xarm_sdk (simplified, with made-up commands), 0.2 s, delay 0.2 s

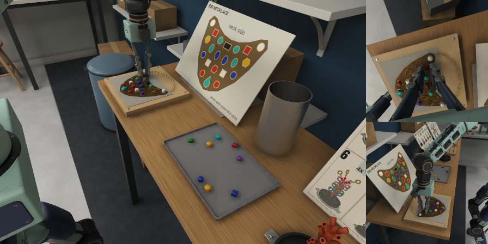R 517 401 57, 0 0 -100, 100 -6 0, 17. Base. Camera 163 -380 489, 44 64 -63, 83 -56 2
arm.set_servo_cartesian([516.8, 400.9, 57.4, 179.9, 0.0, 86.5])
arm.set_gripper_position(105)
base.move(0.0, 0.0, 0.0)

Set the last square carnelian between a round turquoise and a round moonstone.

arm.set_servo_cartesian([520.2, 360.4, 84.7, 179.8, 0.3, 87.9])
base.move(0.1, 0.1, 0.0)
